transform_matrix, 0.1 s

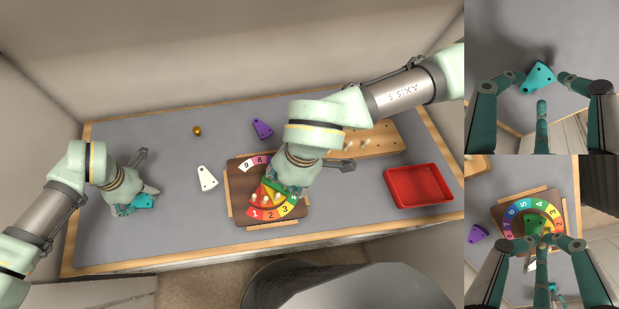R 426 1 157, 0 0 -100, -57 82 0, 7, tips 0 -11 146, 10 5 146, -11 6 146. L 538 368 60, 0 0 -100, -30 -95 0, 55, tips 0 36 146, 31 -18 146, -31 -18 146. Base. Camera 284 151 683, 43 -9 -90, -30 -95 -5
right matrix: -0.823 -0.568 0.001 0.426 -0.568 0.823 0.001 0.001 -0.002 0.000 -1.000 0.157; gripper: 0.007; thumb: 0.000 -0.011 0.146; index: 0.010 0.005 0.146; middle: -0.011 0.006 0.146
left matrix: 0.953 -0.302 0.000 0.538 -0.302 -0.953 0.004 0.368 -0.001 -0.004 -1.000 0.060; gripper: 0.055; thumb: 0.000 0.036 0.146; index: 0.031 -0.018 0.146; middle: -0.031 -0.018 0.146
base: 0.000 0.000 0.000

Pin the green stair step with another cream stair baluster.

right matrix: -0.823 -0.568 0.009 0.426 -0.568 0.823 0.010 0.000 -0.013 0.003 -1.000 0.157; gripper: 0.000; thumb: 0.000 0.001 0.140; index: -0.005 -0.003 0.136; middle: 0.005 -0.003 0.136
left matrix: 0.953 -0.302 0.000 0.538 -0.302 -0.953 0.005 0.368 -0.001 -0.005 -1.000 0.059; thumb: 0.000 0.035 0.146; index: 0.031 -0.017 0.146; middle: -0.030 -0.018 0.146
